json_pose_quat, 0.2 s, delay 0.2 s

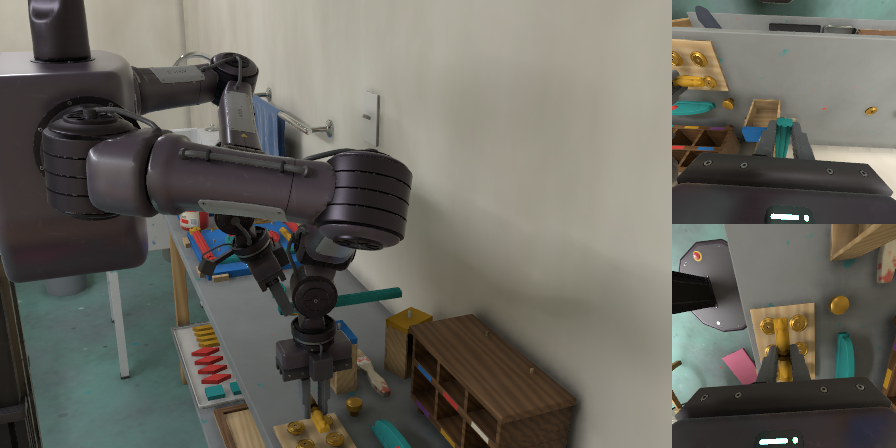R 363 -125 70, 0 0 -100, 100 -1 0, 17. L 377 78 154, 41 -2 -91, 4 100 0, 21. Base. Camera 65 -1002 719, 33 88 -34, 94 -35 0
{"right": {"position": [0.363, -0.125, 0.070], "rotation": [0.001, 0.711, 0.704, -0.002], "gripper": 0.017}, "left": {"position": [0.377, 0.078, 0.154], "rotation": [0.207, 0.022, 0.978, -0.004], "gripper": 0.021}, "base": [0.000, 0.000, 0.000]}

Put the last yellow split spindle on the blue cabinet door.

{"right": {"gripper": 0.000}, "left": {"position": [0.374, 0.082, 0.144], "rotation": [0.207, 0.007, 0.978, -0.001], "gripper": 0.000}}
